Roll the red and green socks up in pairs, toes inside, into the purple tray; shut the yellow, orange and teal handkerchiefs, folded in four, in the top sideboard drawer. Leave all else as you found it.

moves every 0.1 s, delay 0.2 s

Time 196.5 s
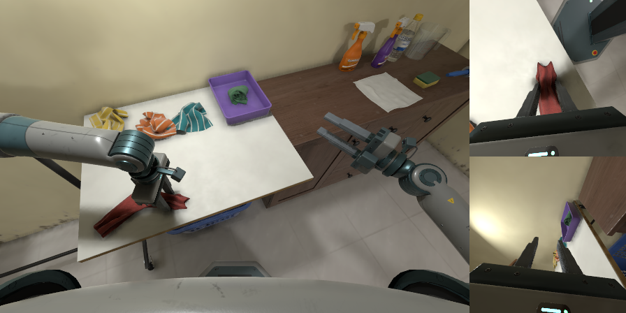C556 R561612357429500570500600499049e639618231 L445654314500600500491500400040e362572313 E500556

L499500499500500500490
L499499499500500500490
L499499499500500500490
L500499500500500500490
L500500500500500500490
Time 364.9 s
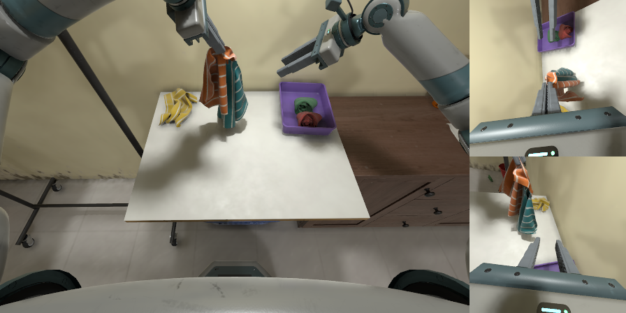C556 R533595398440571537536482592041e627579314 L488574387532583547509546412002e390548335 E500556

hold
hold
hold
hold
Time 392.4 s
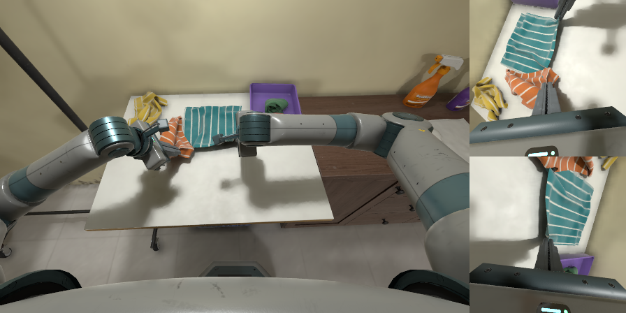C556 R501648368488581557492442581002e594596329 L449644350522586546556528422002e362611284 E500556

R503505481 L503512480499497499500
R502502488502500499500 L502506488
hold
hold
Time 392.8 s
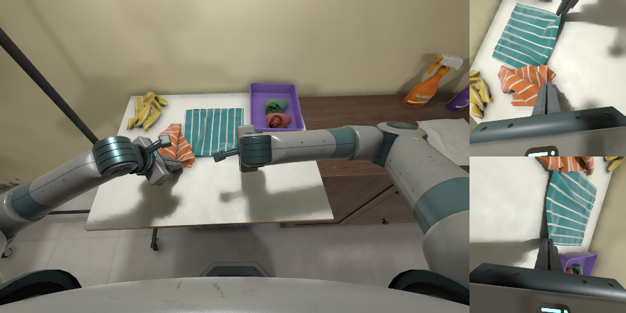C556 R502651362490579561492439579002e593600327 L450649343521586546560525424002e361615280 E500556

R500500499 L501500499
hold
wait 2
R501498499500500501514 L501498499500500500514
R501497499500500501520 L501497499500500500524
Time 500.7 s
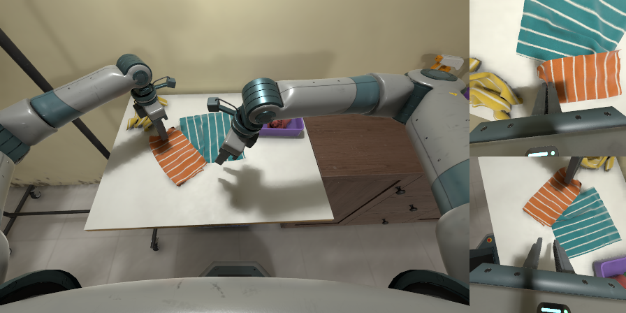C556 R487633341465593513535500594029e595573336 L432649374501600499561498421003e371584316 E500556

L502493497
hold
hold
hold
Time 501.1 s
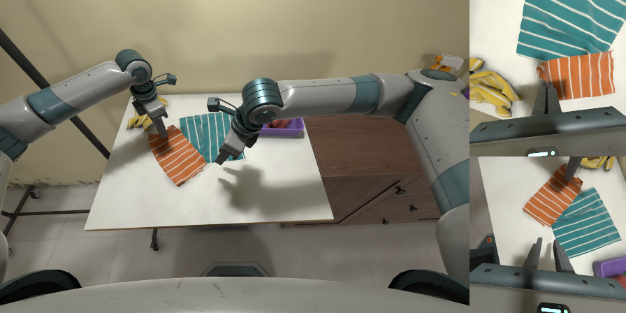C556 R487633341465593513535500594029e595573336 L433646373500600499561499421003e370583316 E500556

R502499505500498499500 L503493496
R502498511500497499500 L505487493
R503498520501495498500 L509480488
R504497527501495497500 L511476485
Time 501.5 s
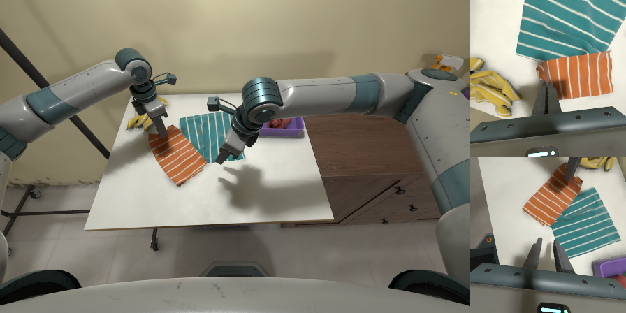C556 R487633342465593513534500594029e595572336 L434644372500600499561499421003e370583316 E500556

R505497531502494496500 L513477482
R505497532502493496500 L514480481
R506498532502493496500 L515484480
R506498532502493496500 L516488480
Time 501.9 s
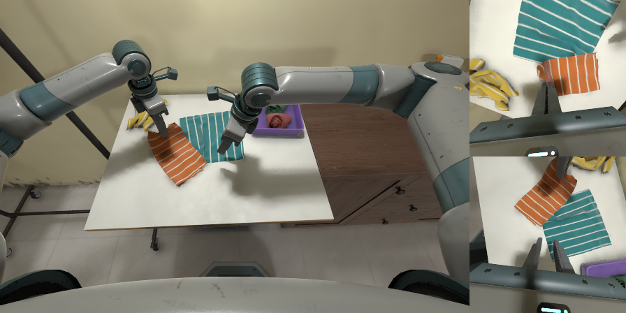C556 R488632353468594512527497596029e594569337 L438637367500600500561500421003e370581317 E500556

R506498533502494497500 L516491479
R505497533502494497500 L517493478500499500500
R505497533502493497500 L517496478
R505497532502493496500 L517499479500500500500e504496505
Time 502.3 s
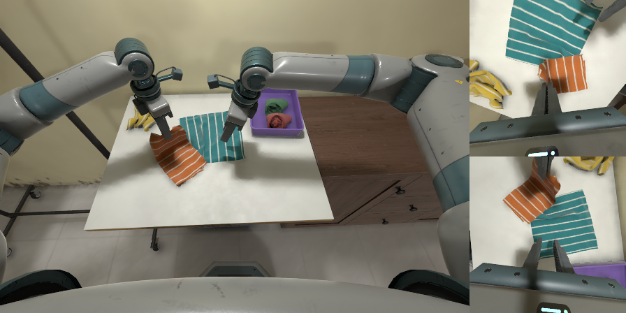C556 R490632364471595511518495598029e592566339 L443634360500600500561500421003e371581317 E500556

R505497532502493496500 L516503479e503490506
R505497532502494496500 L516506479
R505497532502494496500e486492505 L516510479
R505497533502494496500e485492505 L516514480
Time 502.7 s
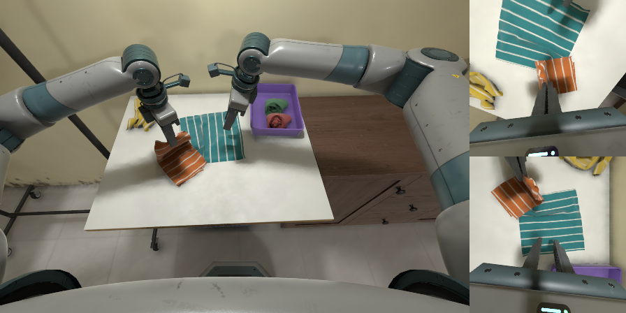C556 R492631377476596510509492599029e588564340 L449635352500600500561500421003e372579319 E500556

R505497533502493496500e484492505 L515517481
R505497533502493497500 L515520481
R505497532502493497500 L513523484
R505497532502494497500 L510524487
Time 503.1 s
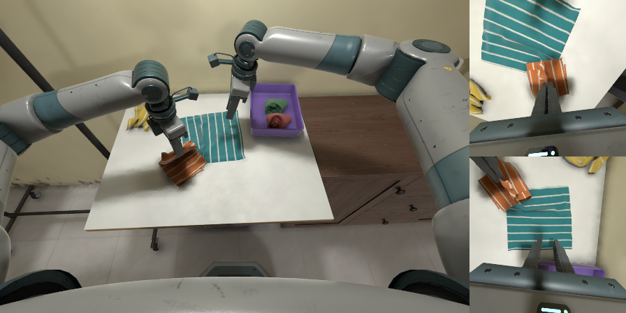C556 R493630388479597509501491600029e583561342 L454640346500600500561500421003e374583319 E500556

R504497526502495497500 L507521491
R504498520502496497500 L504516494
R502498511 L502509497
R502499505
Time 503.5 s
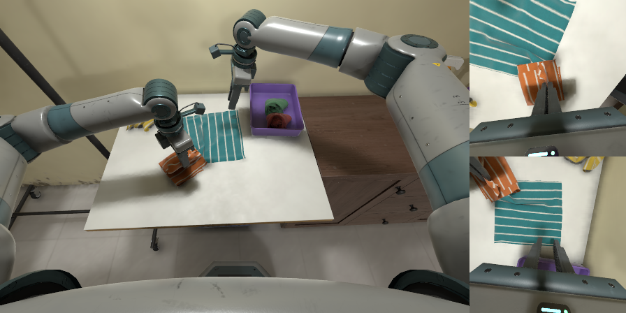C556 R494630398481598509494489599029e577560343 L456648343500600500561500421003e376588318 E500556

hold
hold
hold
L500499499500500500510
L500499499500500500523
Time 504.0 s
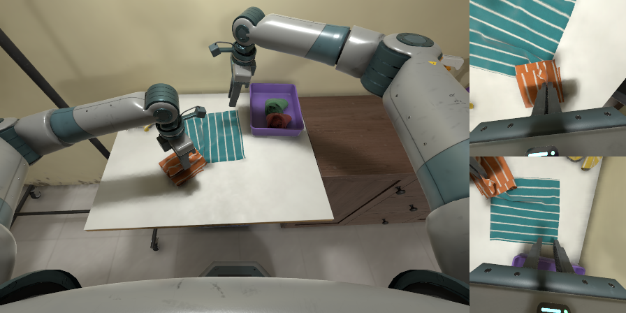C556 R495630399482598510493489599029e576560343 L457649343500600500561500421003e376589318 E500556

hold
hold
hold
hold
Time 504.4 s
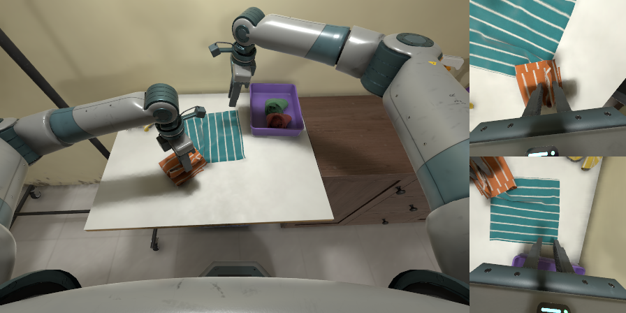C556 R495630399482598510493488599029e577560343 L456649343500600500561500421026e376588318 E500556

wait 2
L503499497500500501508
L505498494500500501514
L508496490
L510495487
L511493486
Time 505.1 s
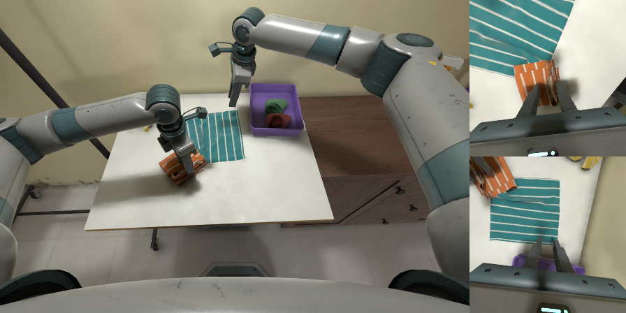C556 R495630399482598510493488599029e577560343 L458649341500600500561500421040e377589318 E500556

L511492486501500500496
L509489488
L507487491500500500497
L505484494
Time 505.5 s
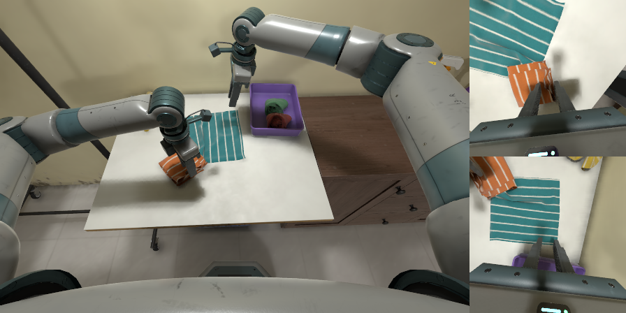C556 R495630399482598510493488599029e577560343 L461646337500600501561501421036e379589320 E500556

L504483495
L503484496e502487507
L502486497e501485507
L501491498e500488505
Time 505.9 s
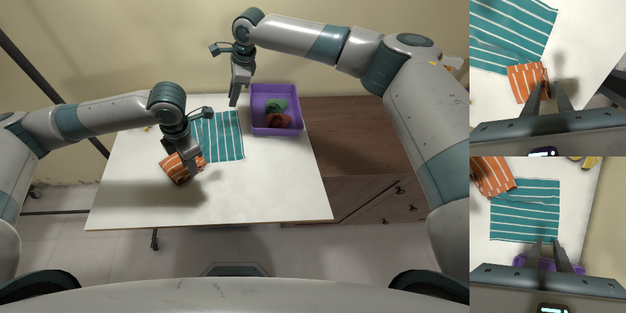C556 R495630399482598510493488599029e577560343 L462641335500600500561500421032e380587322 E500556

L501495499500500500503
hold
L501499499500500500494
hold
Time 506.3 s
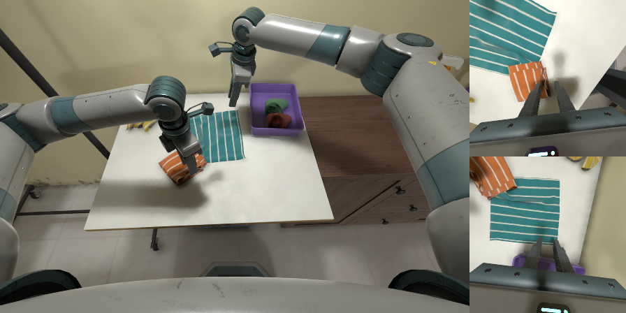C556 R495630399482598510493488599029e576559343 L463639335499600500561501421035e380583323 E500556

hold
hold
L496500505499500500493
L491501511498500499480
L486503518497500498500
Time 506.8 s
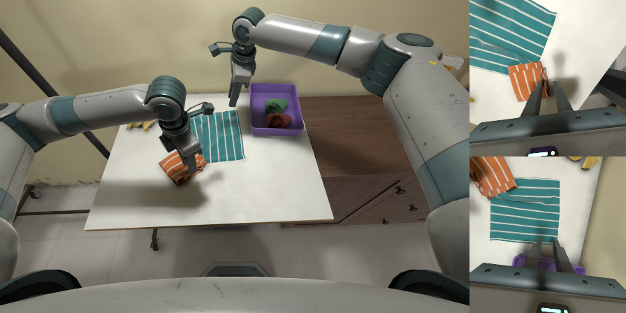C556 R495630399482598510493488599029e577559343 L463639335500600500561500421022e380583323 E500556

L484506521497500497491
L487510518497500497500
L491514511498500497500
L496520505
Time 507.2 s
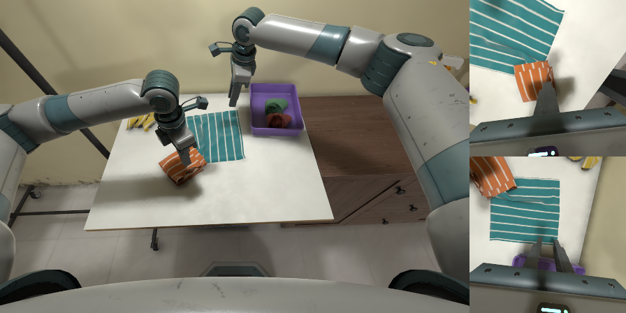C556 R495630399482598510493488599029e577559343 L457641342502600496561495421000e376583320 E500556

L499525501
L501525499500500500500
L501521499
L501513499
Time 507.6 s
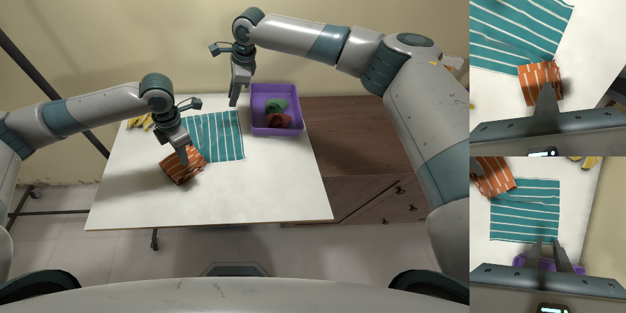C556 R495630399482598510493488599029e577559343 L456648344504600494561493421000e374587318 E500556

hold
hold
hold
hold
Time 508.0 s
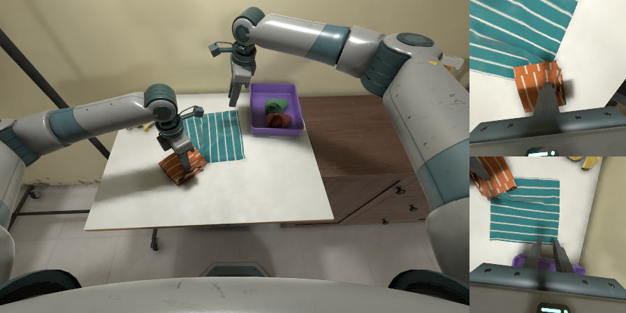C556 R495630399482598510493488599029e577559343 L456653344504600494561493421000e375589317 E500556

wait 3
L501500499
L502500498
L503500496500500500514
L504499495500500500509
L504499494500500500512
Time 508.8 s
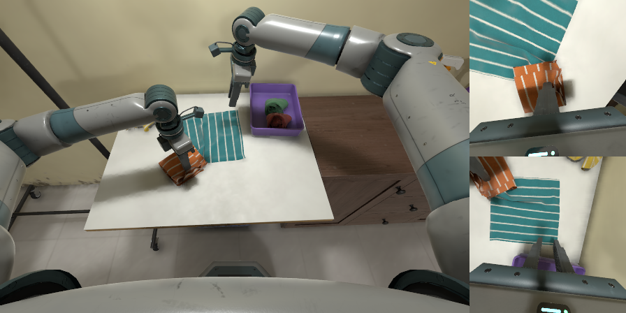C556 R495630399482598510493488599029e577559343 L457653343504600495561493421005e375589317 E500556

L505500494
L505500494500500500509
L505499494
L504499494500500500509
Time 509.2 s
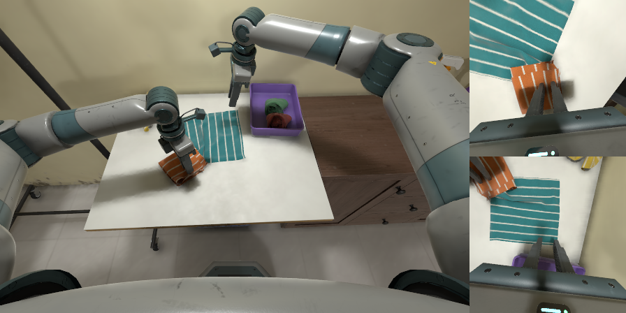C556 R495630399482598510493488599029e577559343 L458653342504600495561493421026e375589317 E500556

L504500494
L504500494500500500508
hold
L502500497
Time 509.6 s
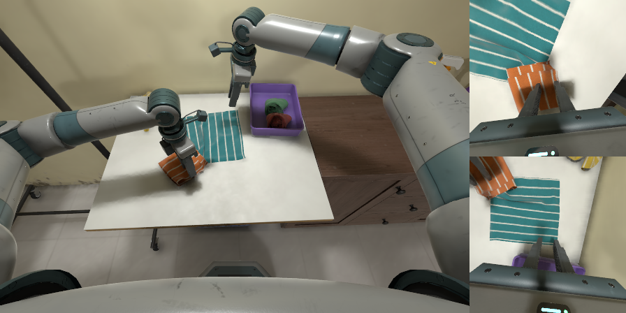C556 R495630399482598510493488599029e577559344 L459653340504600495561493421043e376590317 E500556

hold
hold
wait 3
L501491499
L501481499
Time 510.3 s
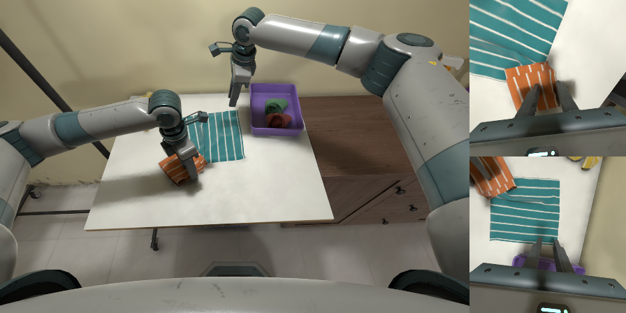C556 R495630399482598510493488599029e577560344 L460653339504600495561493421043e376590317 E500556

L500471500500502500500
L499466501500503500503
L495467507502506501500
L490470515503508501493
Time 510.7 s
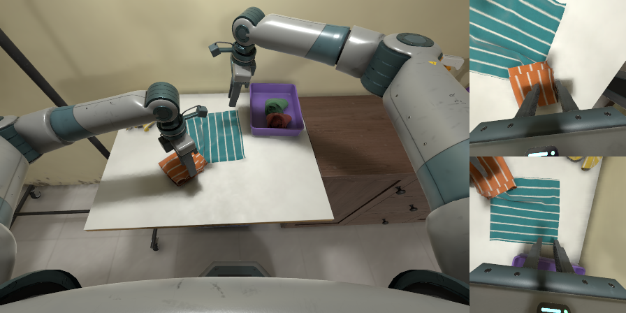C556 R495630399482598510493488599029e577559343 L460645340504600495560493420047e376586319 E500556

L484475525504511502500
L479477534505511501491
L476481541505511502500
L474484545505511502500
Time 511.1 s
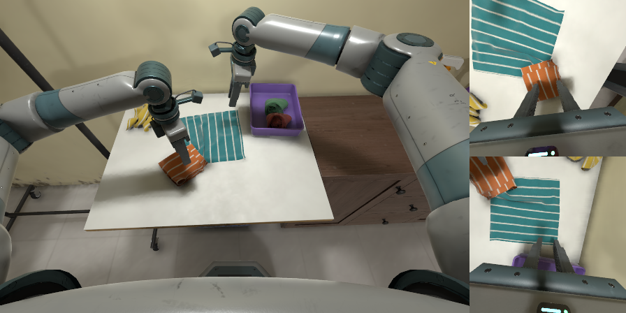C556 R495630399482598510493488599029e577559343 L455636347503600498550497414046e374579320 E500556

L476488547505511502500
L480491546505511501492
L484495544505511501500
L487497543505510501500
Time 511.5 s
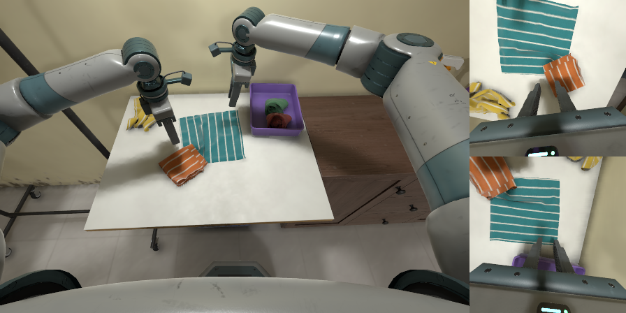C556 R495630399482598510493488599029e577559343 L446632364501600503538502408034e372574320 E500556

L489499542505509502500
L491499543505509502497
L493499544505509502500
L493499544505508501500e514493512
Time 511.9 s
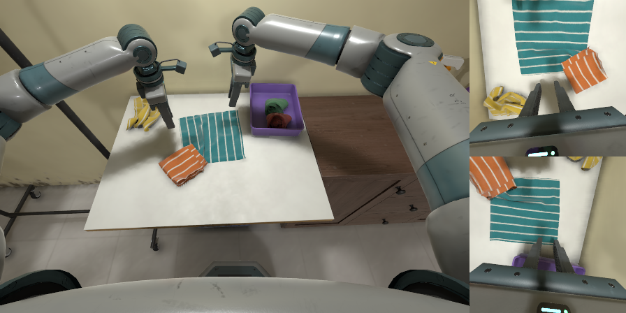C556 R495630399482598510493488599029e577559343 L442631379501600508527507404031e374572322 E500556

L496499538505507501500
L497499529504506501500
L499498517
L500498507502501500503
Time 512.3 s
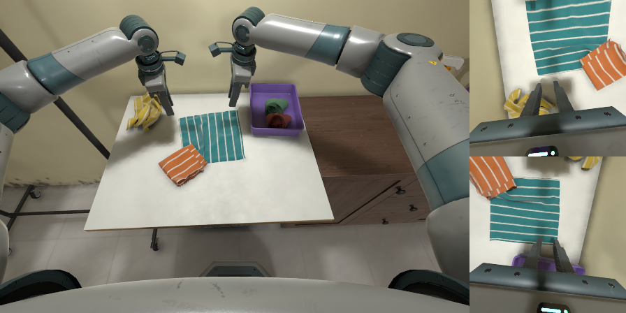C556 R495630399482598510493488599029e577559343 L440631393500599512518512402031e378570326 E500556

L501499501501500500500
L501499499501500500495
hold
hold
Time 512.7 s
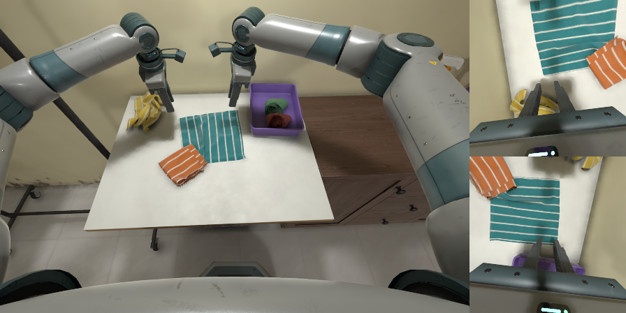C556 R495630399482598510493488599029e577559343 L440631395500599514516513402029e379570326 E500556

hold
R502502504499500500500 L503502501498499500500
R503507510497499500503 L505506504497498500500
R504513517495499501500 L508512507495498500503
R504519522494499501495 L508517509493497500500
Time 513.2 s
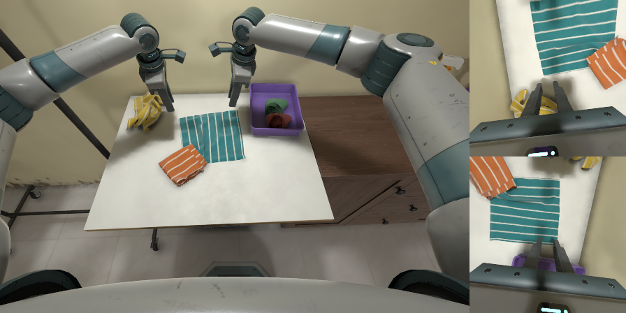C556 R495630400482598509493489599029e575560344 L440632395500599513517512402029e380571327 E500556

R504522522494499500500 L509520509492497500495
R504524519494498500500 L508521507492496500494
R503524514494498500500 L506523505492496499500
R503525509494499500500 L504524503493496499500
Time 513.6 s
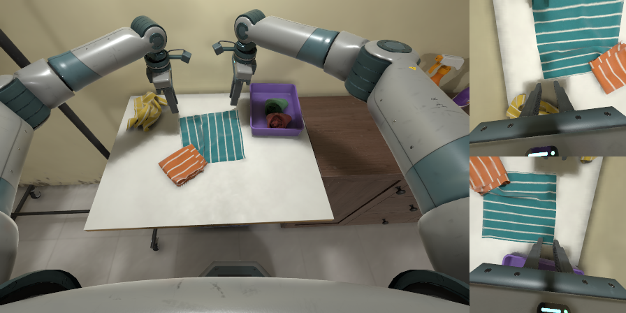C556 R496638408482598500491498600028e565565344 L443639399500600503521502402026e388573331 E500556

R502527504496499500500 L503526501495497500500
R501528501498500500500 L502527500
R501524499 L502524499
R501519498 L501519499500500500500
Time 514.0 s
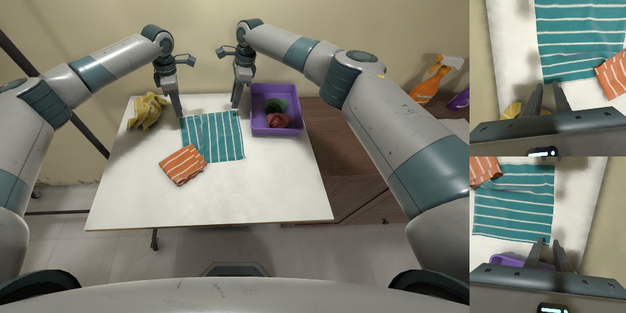C556 R497646411481598494489504599028e555570343 L444647400501600495524495403026e394577333 E500556

R502510498 L500511498
R501504498
L501500499
R501499498
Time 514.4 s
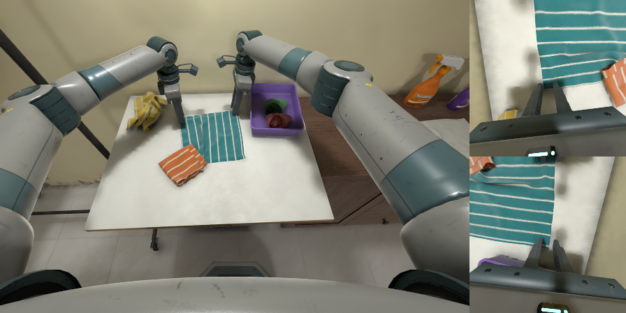C556 R496653411481598494489504599028e553573343 L444654400501600495525495403026e395580332 E500556

hold
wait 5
R501499497
R501500497 L501500499
R500502498
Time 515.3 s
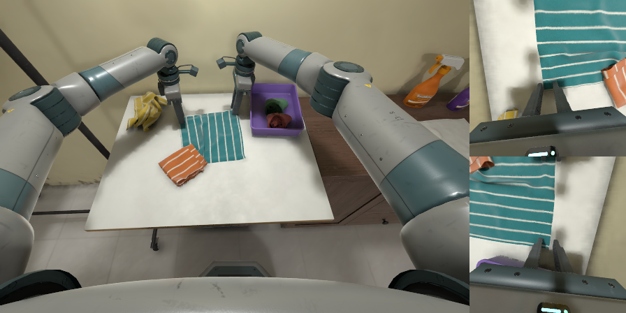C556 R496653411481598494490504599028e554573343 L444654400501600495525495403026e395580332 E500556

R500502498
R500503497 L501501498
R500503495 L501501496
R500502493500500500490 L502501493500500500491
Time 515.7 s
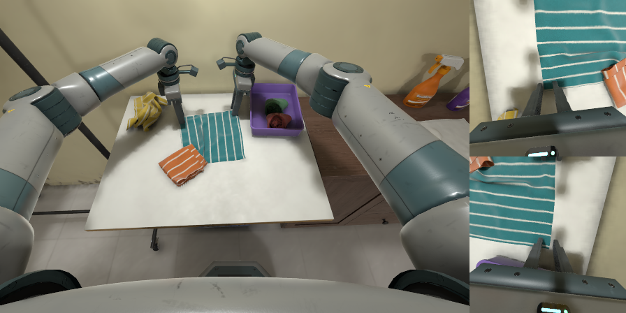C556 R496654411482598494490504599028e553573343 L444654400501600495525495403027e395580333 E500556

R501502491 L502501492
R501502489499499500491 L503501491499500500482
R502502490 L502500491
R502502492500500501495 L501500493500500500495
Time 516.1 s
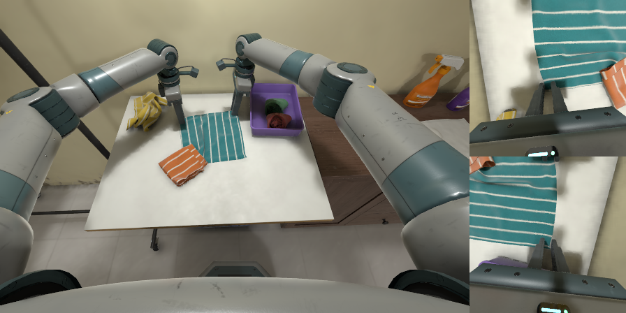C556 R496654409482598494490504599010e556574343 L445654398501600496525496403009e394581332 E500556

R502502495500500500495 L500501496500500500495
L500501498
hold
L500501498
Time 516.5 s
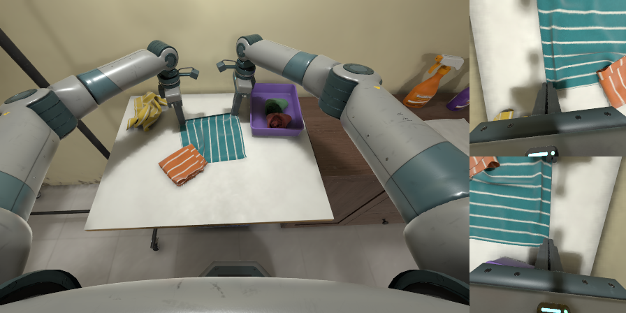C556 R496654408481598494489504599002e558574343 L445654397501600496525496403002e393581332 E500556

hold
hold
R501501498
hold
R501502498
L500500498
hold
hold
L500501499
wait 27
L500500499
hold
L500501499
hold
hold
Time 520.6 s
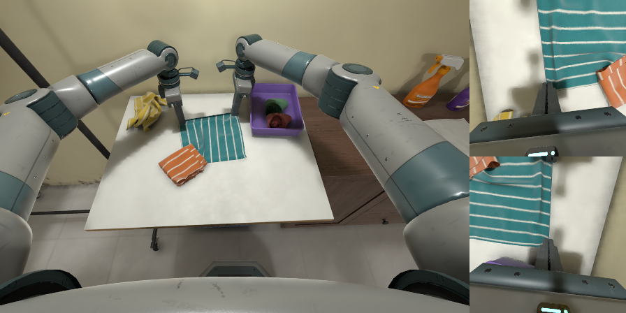C556 R496654408482598494489504599002e558574343 L445654397501600496525495403002e393581332 E500556

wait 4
R501503498
hold
hold
R501501498 L500499504502503501500
R501500498 L499496509505506501500
R500496498 L500492513508509502500
R500492497 L500487513510511502500
R500486494503501499500 L501481506
R501480491505501497500 L502477498504505501500
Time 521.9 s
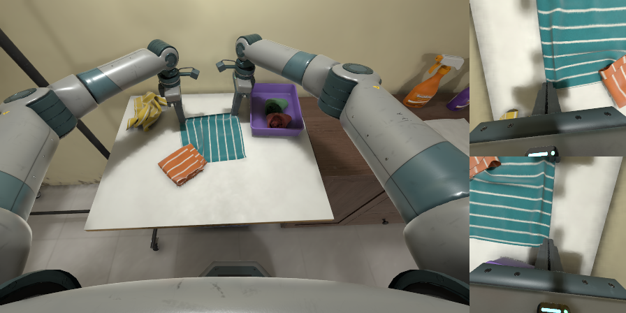C556 R496653407482598494489504599002e559574343 L445653400500600501517502402002e392580331 E500556

R502476486507501495500 L504473490
R503475482507501494500 L505473486
R502476479507500495500 L505474483501500500500
R502479478506500496500 L505477482
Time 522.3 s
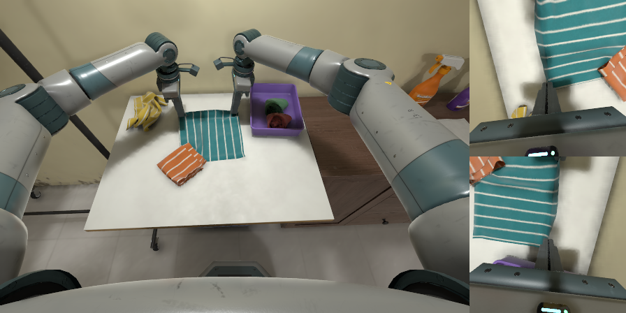C556 R496647404486599500490498600002e567569343 L445645400499600507511507401002e389576331 E500556

R503481478505500497500 L504479480502499500500
R503482478505501497500e514487500 L505481479502499500500
R503484476504501497500e512487500 L505483477502499500500
R503484475504500497500 L504484475502499500500
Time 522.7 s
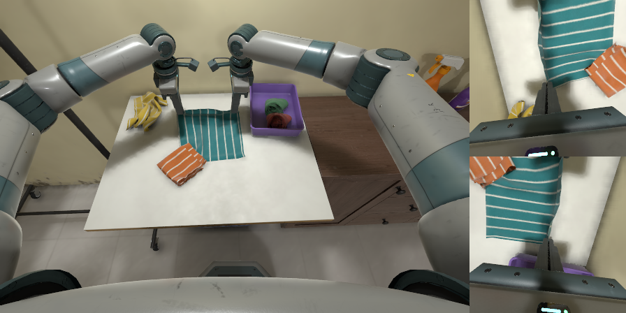C556 R497639397491599508491491599002e574565343 L447637393499600509512509401002e385574329 E500556

R503486473504500497500 L504486473502500500500
R503487473504500497500 L505487472502500500500
R504490476 L504490475502500500500
R503493481502500498500 L504493480e494496497
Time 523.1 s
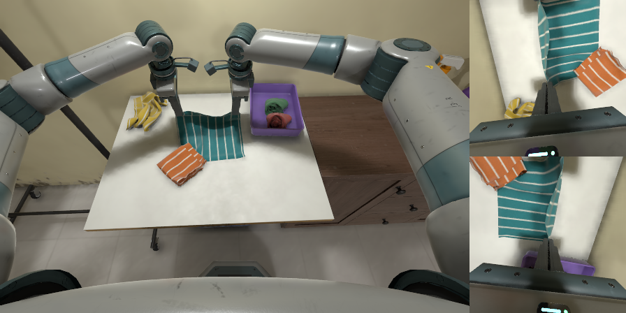C556 R498634388495599515491485598002e579560343 L448631384499599513513513402002e380573326 E500556

R502496488 L502496488e498498499
Le501498501
hold
hold
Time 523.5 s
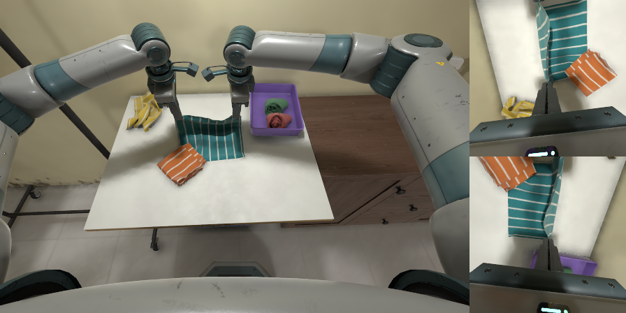C556 R498632383497599517490483598002e580559343 L449630379499599514513514402002e378572326 E500556

hold
hold
hold
hold
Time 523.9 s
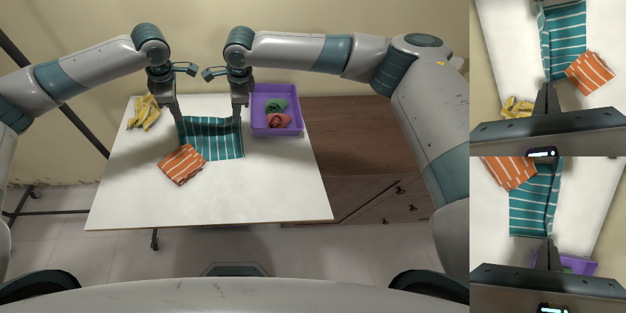C556 R499632383497599517490483598002e580559343 L449630379499599513513513402002e378572325 E500556

hold
R500500499
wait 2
R501499499
hold
R502499497501500500500 L501499496501499500500
R502500494502500500500 L501500492502499501500
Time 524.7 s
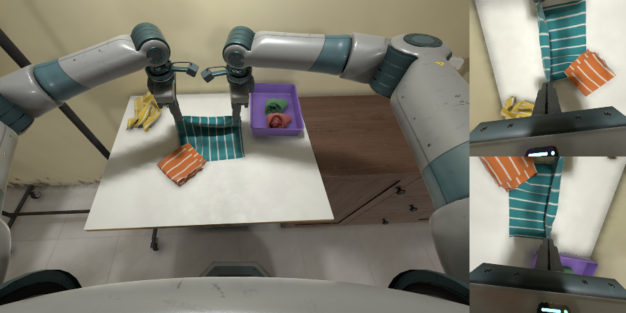C556 R498632383497599516490483598002e580559343 L449630379499599513513513402002e378572325 E500556

R503502488504500500500 L502501486504499501500
R505504483505500501500 L503502480505499501500
R506506479506500501500 L504503475506499501500
R506507478506500500500 L504505474506499501500
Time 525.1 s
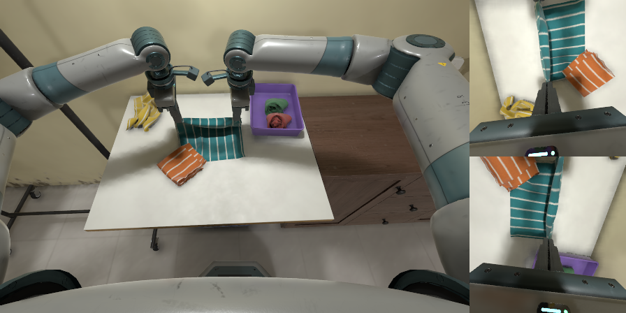C556 R499633380497598520490480597002e583560342 L449631375498598517514517402002e376573324 E500556

R505507477506500500500 L504506474506499501500
R504508478506500500500 L504507475506499501500
R504509477507500500500 L504508475506499501500
R503510475507500501500 L505508475507500501500
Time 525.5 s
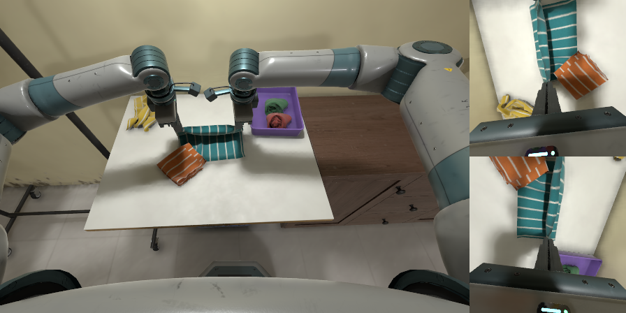C556 R501636372497596529491471595002e587562341 L451633366496597526515526405002e374576321 E500556

R503511474508500501500e505510497 L505510474507500502500
R503512473508500501500e504512497 L506511473507500502500
R502513475508500501500e500512498 L507512475506500501500
R502515478508500501500e499517497 L506514478506500501500
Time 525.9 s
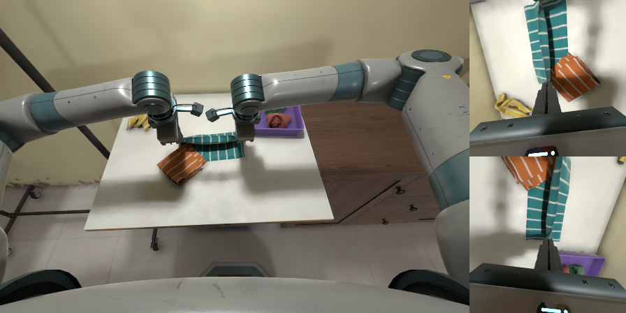C556 R502640364496593537491463592002e589566340 L452636358495594533515534407002e373580319 E500556

R501517484507500500500 L504515486506500501500
R501519492507500500500 L502518493506500501500
R501519499506500500500 L500517499505500501500
R500517503505500501500 L499515502504500501500
